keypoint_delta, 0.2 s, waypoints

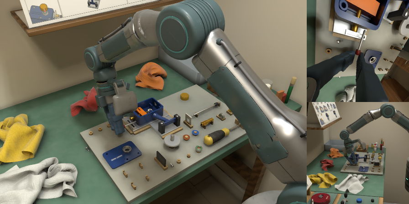R -111 644 696, 19 94 -29, 53 -34 -77, 10. Base. Camera 695, 0 60 80, 100 0 0

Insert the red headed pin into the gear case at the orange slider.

R501500501502499496498502503 B500500500
